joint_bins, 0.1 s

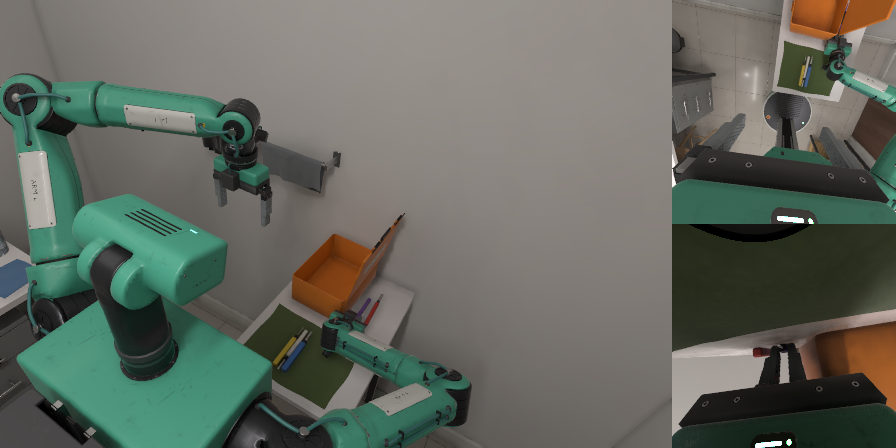R joints 68 29 -106 96 2 -66 -77, 689 -104 16, 86 1 -52, -1 100 0, 12. L joints 155 31 -115 108 -36 89 -116, 408 114 530, 0 0 -100, 0 -100 0, 110. Torso joints 653. Base. Camera -138 -368 1063, 72 33 -61, 49 -87 10

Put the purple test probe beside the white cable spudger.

128 129 128 129 126 127 129 0 128 128 128 128 128 128 128 255 128 128 128 128
